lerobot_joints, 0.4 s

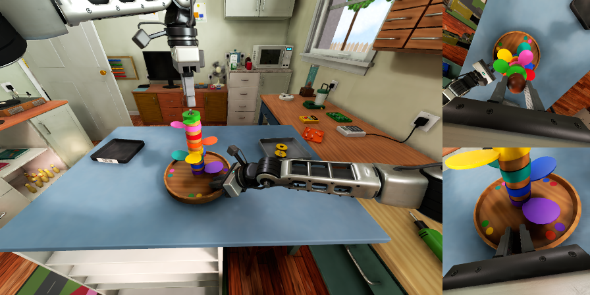R joints 78 26 -101 99 -114 25 13, 462 83 31, 27 74 -62, 94 -34 0, 16. L joints 125 22 -111 65 -58 99 157, 513 154 299, 0 0 -100, 88 48 0, 35. Torso joints 360. Base. Head 8 36. Camera 125 12 429, 80 11 -59, 14 -99 0
{"right_j1.pos": 78.0, "right_j2.pos": 26.1, "right_j3.pos": -100.7, "right_j4.pos": 99.2, "right_j5.pos": -114.3, "right_j6.pos": 24.9, "right_j7.pos": 13.3, "right_grip.pos": 15, "left_j1.pos": 125.4, "left_j2.pos": 22.4, "left_j3.pos": -110.8, "left_j4.pos": 64.8, "left_j5.pos": -58.1, "left_j6.pos": 99.1, "left_j7.pos": 157.5, "left_grip.pos": 32, "t1.pos": 360.4, "forward.pos": 0.0, "left.pos": 0.0, "turn_left.pos": 0.0, "pan.pos": 8.0, "tilt.pos": 36.1}

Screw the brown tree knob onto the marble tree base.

{"right_j1.pos": 77.7, "right_j2.pos": 25.5, "right_j3.pos": -101.6, "right_j4.pos": 98.2, "right_j5.pos": -113.6, "right_j6.pos": 25.7, "right_j7.pos": 12.9, "right_grip.pos": 15, "left_j1.pos": 123.9, "left_j2.pos": 23.0, "left_j3.pos": -111.3, "left_j4.pos": 66.4, "left_j5.pos": -58.9, "left_j6.pos": 97.0, "left_j7.pos": 158.1, "left_grip.pos": 25, "t1.pos": 359.8, "forward.pos": 0.0, "left.pos": 0.0, "turn_left.pos": 0.0, "pan.pos": 8.0, "tilt.pos": 36.1}
